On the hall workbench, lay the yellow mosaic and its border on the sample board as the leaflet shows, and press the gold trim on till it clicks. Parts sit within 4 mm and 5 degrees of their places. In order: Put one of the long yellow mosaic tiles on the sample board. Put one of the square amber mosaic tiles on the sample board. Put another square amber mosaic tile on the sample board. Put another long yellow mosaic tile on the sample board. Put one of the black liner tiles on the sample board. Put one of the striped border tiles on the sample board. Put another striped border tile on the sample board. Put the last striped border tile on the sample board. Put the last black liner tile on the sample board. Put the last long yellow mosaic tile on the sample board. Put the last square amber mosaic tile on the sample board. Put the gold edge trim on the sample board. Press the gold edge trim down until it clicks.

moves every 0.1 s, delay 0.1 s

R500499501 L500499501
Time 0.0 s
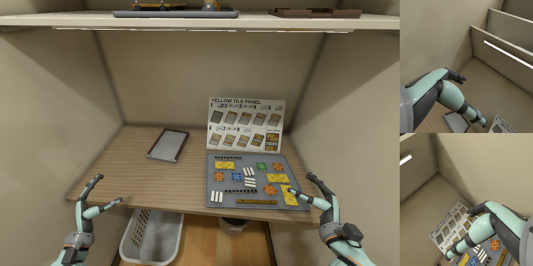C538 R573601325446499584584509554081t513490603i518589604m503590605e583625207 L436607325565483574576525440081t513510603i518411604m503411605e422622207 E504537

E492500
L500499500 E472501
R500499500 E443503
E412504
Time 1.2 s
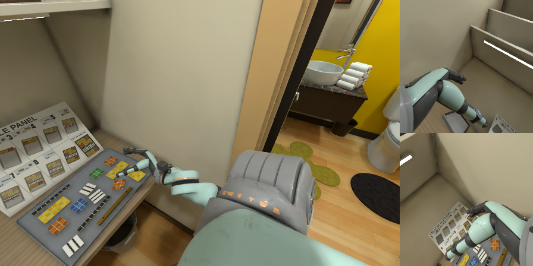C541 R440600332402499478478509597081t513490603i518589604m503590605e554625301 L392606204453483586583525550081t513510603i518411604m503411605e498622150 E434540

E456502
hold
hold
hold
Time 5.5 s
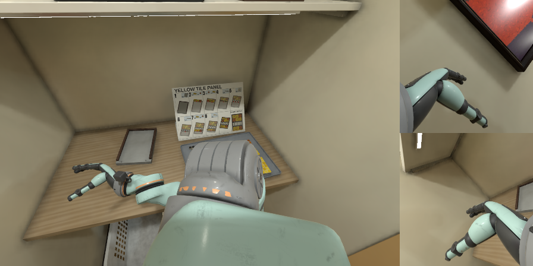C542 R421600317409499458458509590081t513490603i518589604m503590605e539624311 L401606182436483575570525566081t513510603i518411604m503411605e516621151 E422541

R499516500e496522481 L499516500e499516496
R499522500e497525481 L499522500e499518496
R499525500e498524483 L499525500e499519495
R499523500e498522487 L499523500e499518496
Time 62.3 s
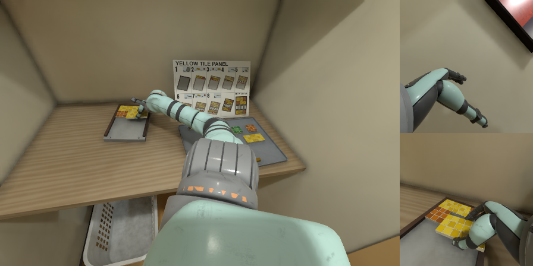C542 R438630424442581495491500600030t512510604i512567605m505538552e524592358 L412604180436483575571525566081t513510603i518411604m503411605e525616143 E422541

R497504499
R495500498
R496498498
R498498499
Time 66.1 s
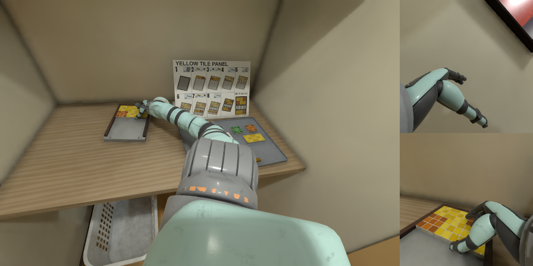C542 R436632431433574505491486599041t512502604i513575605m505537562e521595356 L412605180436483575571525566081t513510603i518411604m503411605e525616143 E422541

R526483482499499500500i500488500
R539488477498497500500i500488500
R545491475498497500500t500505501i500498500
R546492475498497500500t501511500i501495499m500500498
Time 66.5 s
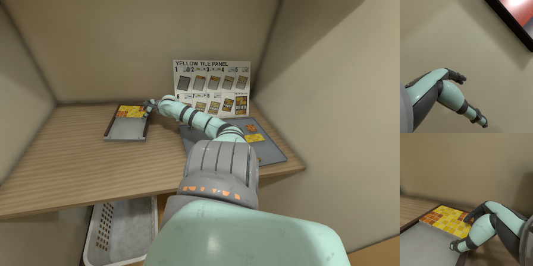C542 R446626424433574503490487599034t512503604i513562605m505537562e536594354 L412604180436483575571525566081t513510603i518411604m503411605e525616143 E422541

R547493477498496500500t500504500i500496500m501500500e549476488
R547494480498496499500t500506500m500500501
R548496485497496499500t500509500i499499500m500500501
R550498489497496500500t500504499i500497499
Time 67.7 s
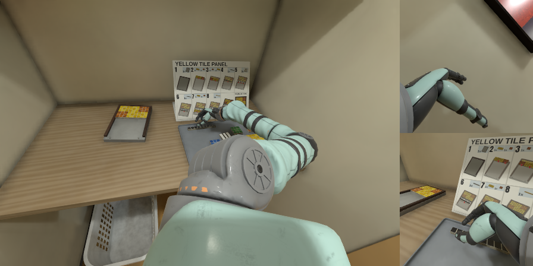C542 R511627412436575485475498597009t513523604i514553605m505537561e576580332 L411605180436483575571525566081t513510603i518411604m503411605e524616143 E422541

R526506510499498500500m500500501
R517504506499499499500
R508501503
hold
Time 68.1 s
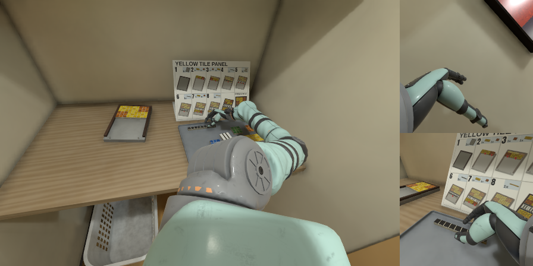C542 R524630417436574480471500596013t513521605i513558605m505537563e573585333 L412605180436483575571525566081t513510603i518411604m503411605e524616143 E422541

hold
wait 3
R498498500
hold
hold
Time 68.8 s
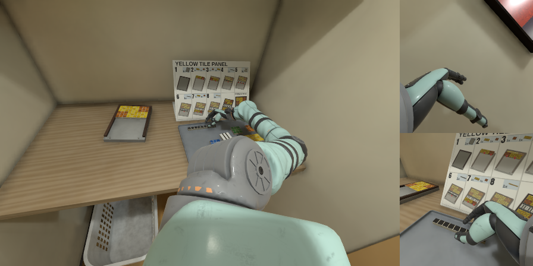C542 R524630417437575481471500596013t513521605i513558605m505537563e572585333 L412605180436483575571525566081t513510603i518411604m503411605e524616143 E422541

hold
R492503501t500499500i500501500
R486508502501500499500
R486511503
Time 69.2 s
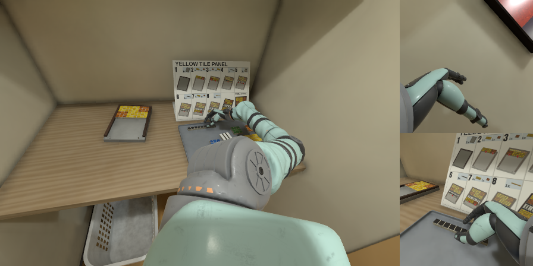C542 R522632418437575481471500596014t513521605i513558605m505537563e571585334 L412605180436483575570525566081t513510603i518411604m503411605e524616143 E422541

R489511502
R493510501
R497508499
R499504499
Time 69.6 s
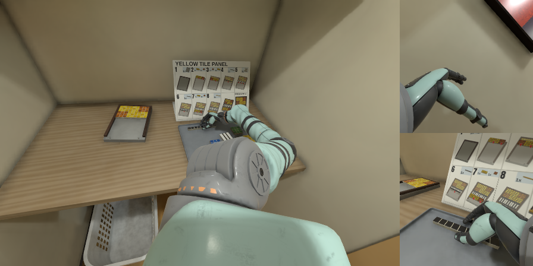C542 R518638419437575481471500596014t513521605i513558605m505537563e568589335 L412605180436483575571525566081t513510603i518411604m503411605e525616143 E422541

hold
Rt499500500
R500499499500499500500
hold
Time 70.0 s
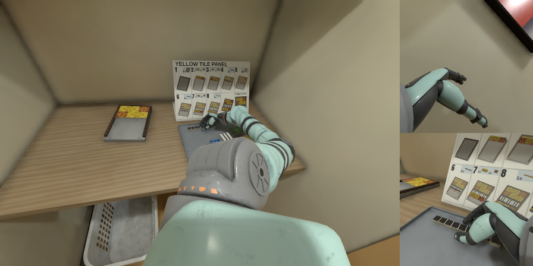C542 R519638419437575481471500596014t514521605i513559605m505537563e568590336 L412605180436483575571525566081t513510603i518411604m503411605e524616143 E422541

Rt498499500
Rt499503500i500497500
Rt499505500i500495500
Ri500494500
Rt499505500i500494500
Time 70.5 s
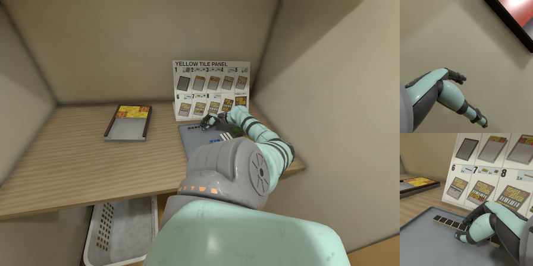C542 R519638419437575481470500595010t514523605i513555606m505537563e567590336 L412605180436483575571525566081t513510603i518411604m503411605e524616143 E422541

Rt499505500i500494500
Rt499505500i500493500
Rt499502499i500496499
Rt500507497i501491496m500500498
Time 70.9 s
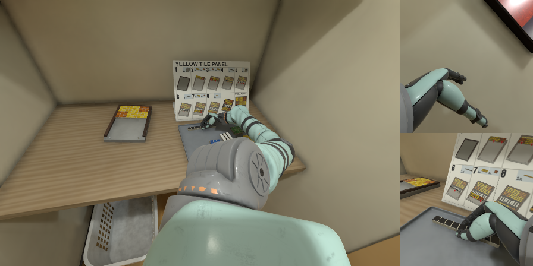C542 R519638419437575481470500596005t513526605i513551607m505537563e567590336 L412605180436483575571525566081t513510603i518411604m503411605e524616143 E422541

Rt500513495i502487494m500500497
Rt501515495i503487495
R499498500i502488496m500500497
R498491500t500514496
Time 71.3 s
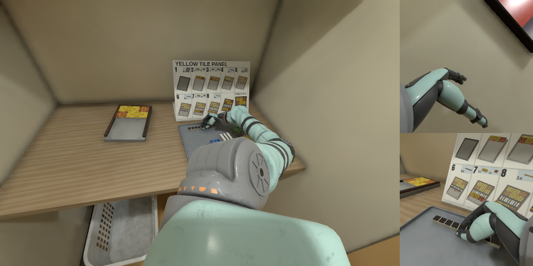C542 R519638419437575481470500595004t514527604i514550605m505537560e567590336 L412605180436483575571525566081t513510603i518411604m503411605e524616143 E422541

R495484500t500510497i501491497m500500497
R481478498500502499500t500506498i501494498
R465476497500503499500m500500497
R457478497501503499500i501493498e502475513
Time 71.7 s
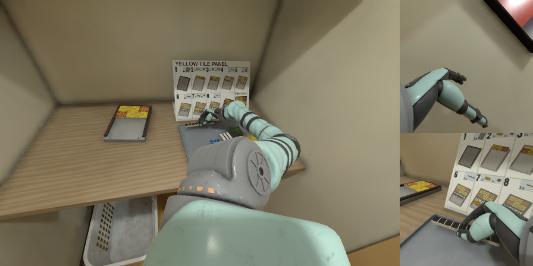C543 R513631418438576482472500596004t513527604i513551605m505537557e569585336 L411605180436483575570525566081t513510603i518411604m503411605e524616143 E422541

R453482498501503499500t501508498i501491498m500500498
R451486498500503499500t501510497i501490497m500501498
R452489498500503499500t502511497i502489496
R451493497501503499500t502513496i502488495
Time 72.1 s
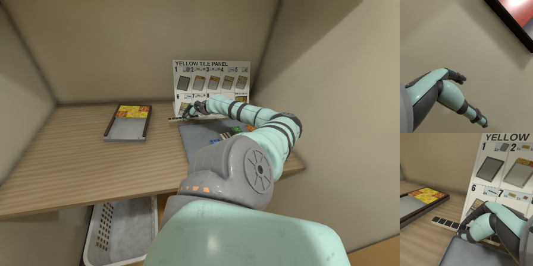C542 R492625418438577485477500597004t513527604i513550606m505537554e568573344 L412604180436483575570525566081t513510603i518411604m503411605e525616143 E422541

R451497496500503499500t502514496i502487495m500500499e471471528
R451498495500503499500e472497519 Le500499499
R450497497500503499500
R451498498501504499500
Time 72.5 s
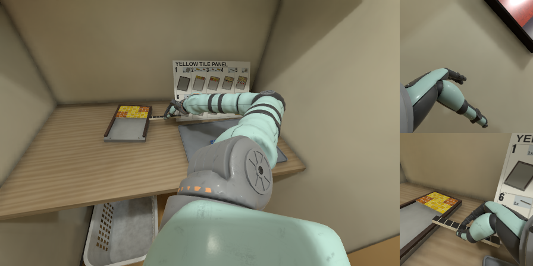C542 R470625417439578488481500598004t514527604i513550605m505538553e556563355 L412605180436483575571525566081t513510603i518411604m503411605e525615143 E422541

R451499498501504499500
R452502498500504499500
R452505497500504499500
R456506497501503499500
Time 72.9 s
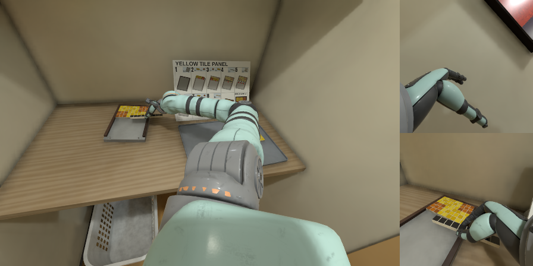C543 R448626416440579492487500599004t514527604i513550605m505538553e543575359 L412605180436483575571525566081t513510603i518411604m503411605e525616142 E422541

R462505497501503499500
R472504497
R482502498500501499500
R492500499
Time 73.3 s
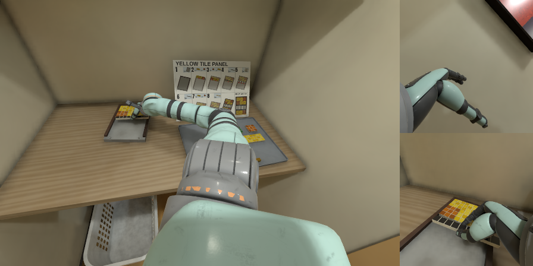C542 R434628416440580495490499599004t514527604i513550605m505538553e528584361 L412605180436483575571525566081t513510603i518411604m503411605e525616143 E422541

Rt501512496i502489496
Rt501507498i501493498
Rt501506498i501494498
R500498498m500500501
hold
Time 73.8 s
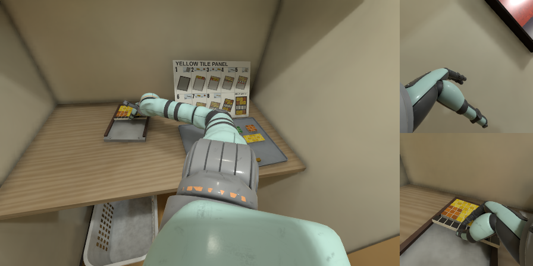C542 R432629416441580495490499600005t514527604i513551605m505538553e526585361 L412605180436483575571525566081t513510603i518411604m503411605e525616143 E422541

R500499499
R500501500498501500500
R500504500
R500507500499500500500
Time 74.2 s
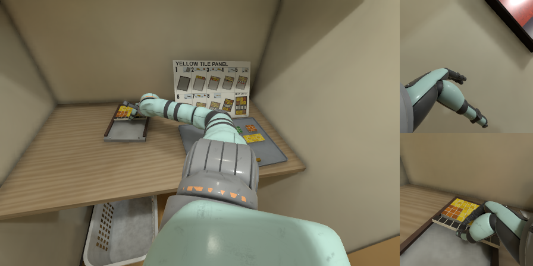C542 R432630416441580494491501600005t514527604i513551605m505538554e525586361 L412605180436483575571525566081t513510603i518411604m503411605e525616143 E422541

R499507499
R496503498
R495498498
R496497499
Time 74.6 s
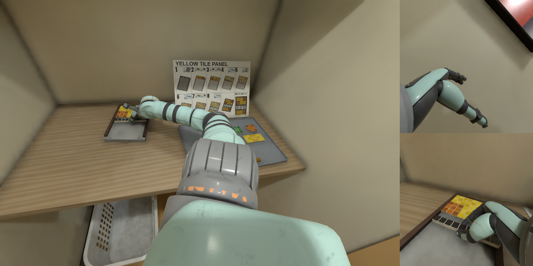C542 R431633416441580493491502600005t514527604i513551605m505538554e523588360 L412605180436483575571525566081t513510603i518411604m503411605e525616142 E422541

R498499499500500501500
R500501499500500503500t501507498m500500501
R501501499500500505500t501509498i501492498
R501501499500500505500t502510497i502491497m500500499
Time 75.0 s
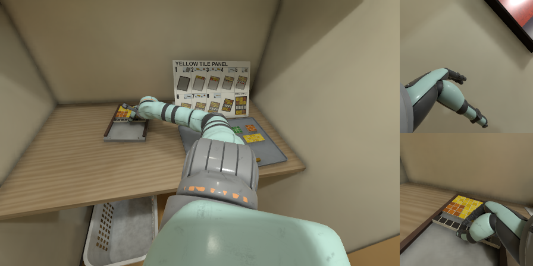C542 R430633416439579493491502600005t513527604i513551605m505538554e523588360 L412605180436483575571525566081t513510603i518411604m503411605e525616143 E422541

R501501499500500504500t501506499i501494499m500500499
R501500499
Ri501493498m500500501
R500499499
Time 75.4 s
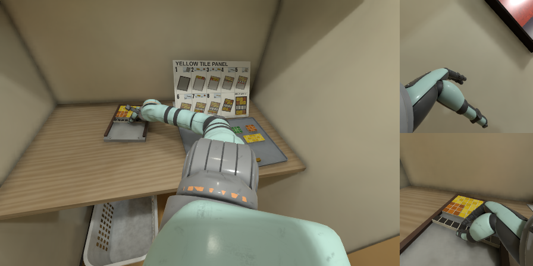C542 R430634416435576493491501600005t513527604i513551606m505538553e524590359 L412605180436483575571525566081t513510603i518411604m503411605e525616142 E422541

hold
hold
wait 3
R500498498
hold
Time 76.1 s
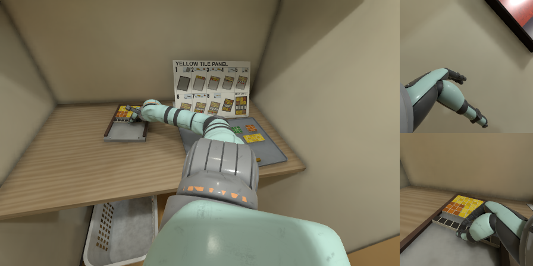C542 R430635416435576493491501600005t513526605i513550606m505538554e524590359 L412605180436483575571525566081t513510603i518411604m503411605e525616143 E422541

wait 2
Rt501504499i500497499
Rt499500500i500499500
Rt500499500i500501500
Rt500498500i500501500
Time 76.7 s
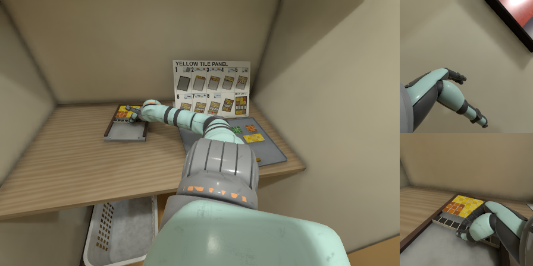C542 R430635416435576493491501600006t513526605i513551606m506538554e524590359 L412605180436483575571525566081t513510603i518411604m503411605e525616143 E422541

R501498499t500498500i500502500
Rt500497500i500503500
Rt500495500i500507500m500500502
Rm500501503
R500498499t500498500i500503500m500499505
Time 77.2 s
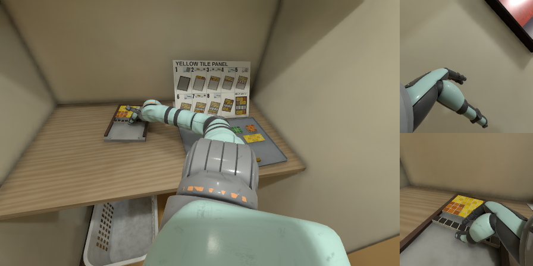C542 R431635416435576493491501600012t513522605i513555606m506538555e525590359 L412605180436483575571525566081t513510603i518411604m503411605e525616143 E422541

Rm500499506
Rm500499504
hold
R500497499502500501500m500500501
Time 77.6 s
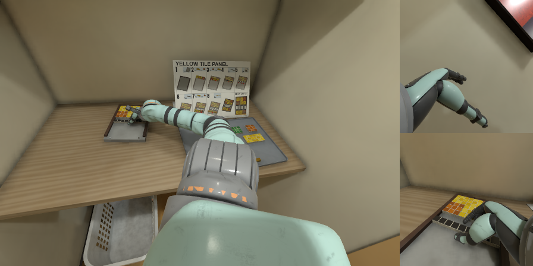C542 R431635416435576493491501600015t513520605i513559606m506537561e525590359 L412605180436483575571525566081t513510603i518411604m503411605e525616143 E422541

R500496498506501501500
R501496498510501501500
R501496498511500501500
R500495500512500501500
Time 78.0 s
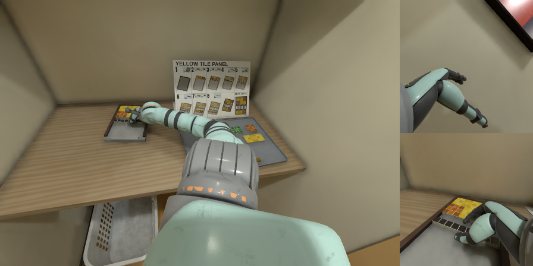C542 R431634416434575500492493599015t513520605i513559606m506537562e526594356 L412605180436483575571525566081t513510603i518411604m503411605e525616143 E422541

R500496502513500501500
R499497505511500501500
R499498509e495503500
R499498510e495496504
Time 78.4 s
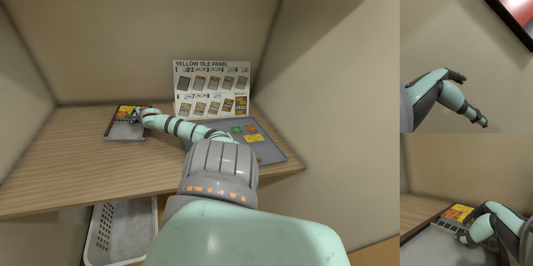C542 R430633418433573513491475597015t513520605i513559606m506537562e525600353 L412605180436483575571525566081t513510603i518411604m503411605e525616143 E422541

R500498509501501500500e495496504
R500497506
R500498503
hold
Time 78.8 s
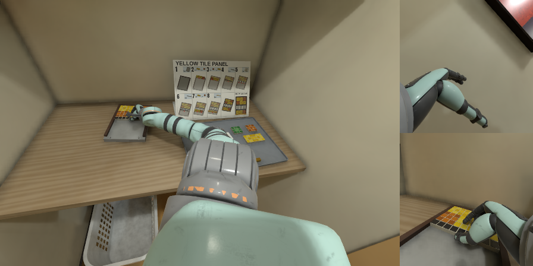C542 R430633422433573514492474596015t513520605i513559606m506537562e524598354 L412604180436483575571525566081t513510603i518411604m503411605e525615143 E422541

hold
R504488495t500499499i500502499
R510480489499500500500t499493499i499507499
R523483480498499500500t500488500i500513500
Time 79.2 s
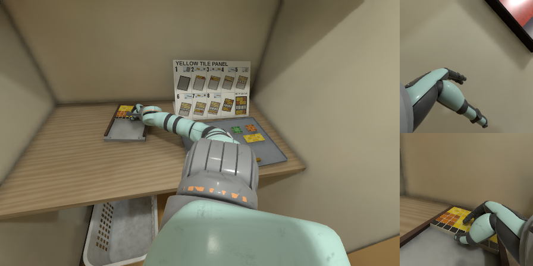C542 R431631422433573515492474596016t513519605i513559605m506537562e525597354 L412604180436483575571525566081t513510603i518411604m503411605e525615143 E422541

R536488473497499500500t500487500i500513500
R542491470497499499500i500508500
R542492470497498499500t500496500e547486487
R541493471497498499500e546483485
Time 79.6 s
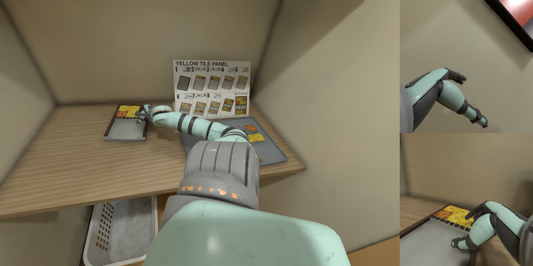C542 R445626411434574511491478597036t513506604i513573605m506537562e542594351 L412604180436483575571525566081t513510603i518411604m503411605e525615143 E422541

R541495471496499499500e544484482
R542497470496499499500e542485478
R542498470497498500500e541484474
R541498470497498500500
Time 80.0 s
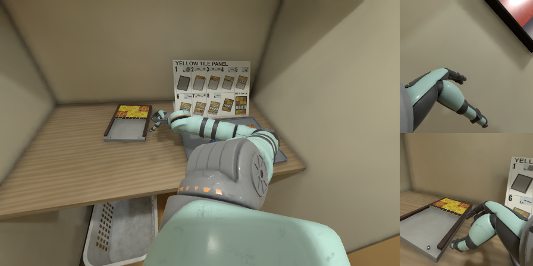C542 R461624400435575507490482598037t513505605i513573605m506537562e562588343 L412604180436483575571525566081t513510603i518411604m503411605e525616143 E422541

R541499470496499499500
R542499471496499499500
R542499471496499499500
R541499471497499499500
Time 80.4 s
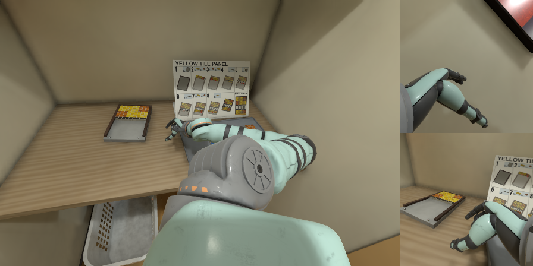C542 R482624385435576502488487598037t513505605i513573605m506537562e578580329 L412604180436483575571525566081t513510603i518411604m503411605e525616143 E422541

R541500470497498499500
R542503471496499499500e521487451
R542505472496499499500e515508437
R541507472497499499500e503527425
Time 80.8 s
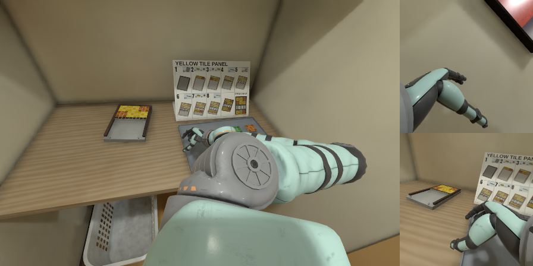C542 R500625372437577497486493599037t513505605i513573605m506537562e589571310 L412604180436483575570525566081t513510603i518411604m503411605e525616143 E422541

R540508472497499499500e494528427
R536508473496498500500e490519438
R530506477497498500500e488513451
R523505483498499500500e489508468
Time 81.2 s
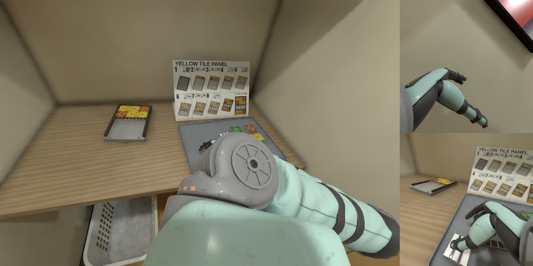C542 R518628360438578492485497599037t513505605i513573605m506537562e588581280 L412605180436483575570525566081t513510603i518411604m503411605e524616143 E422541

R516504488e492504480
R508502494e495503490
Re499500499
hold
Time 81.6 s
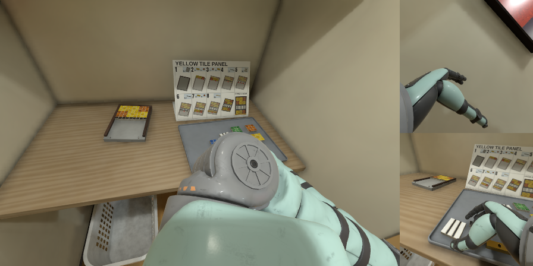C542 R526630354438578491484499599037t513505605i513573605m506537562e584584269 L412604180436483575570525566081t513510603i518411604m503411605e525616143 E422541

hold
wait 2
R499499501
R499500502
R498500501499500499500
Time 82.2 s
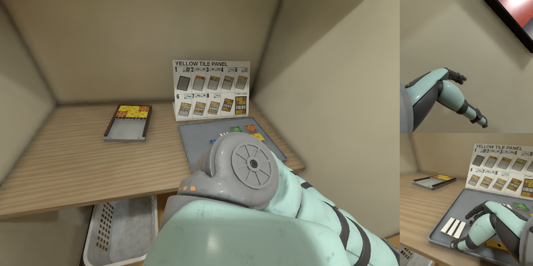C542 R526630355438578490484499599037t513505605i513573605m506537562e584583270 L412604180436483575571525566081t513510603i518411604m503411605e525616143 E422541

hold
hold
hold
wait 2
R492502504
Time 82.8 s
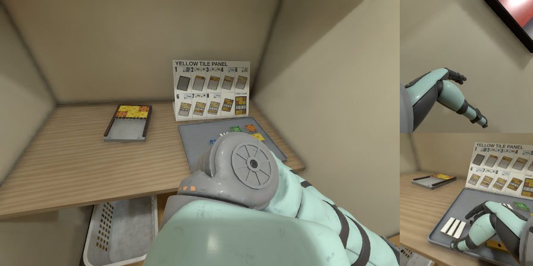C542 R526631355438578490484500599037t513505605i513573605m506537562e585583270 L412604180436483575571525566081t513510603i518411604m503411605e525616143 E422541

R485505507e496514509
R483506508501499500500
R485507507
R491508504
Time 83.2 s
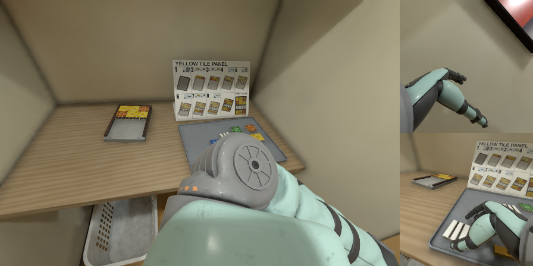C542 R521633357438578490483500599037t513505605i513573605m506537562e583588274 L412604180436483575571525566081t513510603i518411604m503411605e524616143 E422541

R496507501
R498504500
hold
R499499502
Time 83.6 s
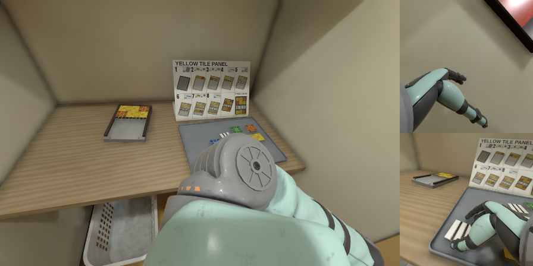C542 R518636358438578490483499599037t513505605i513573605m506537562e582591275 L412604180436483575571525566081t513510603i518411604m503411605e525616143 E422541

R499499504
R498499505
R498499506
R499499506
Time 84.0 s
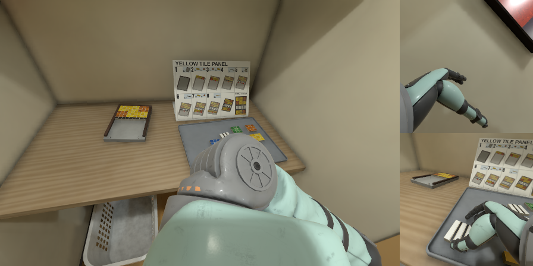C542 R518636359438578490483499599037t513505605i513573605m506537562e582591277 L412604180436483575571525566081t513510603i518411604m503411605e525616143 E422541

R499499505
R498498503
hold
R499494500
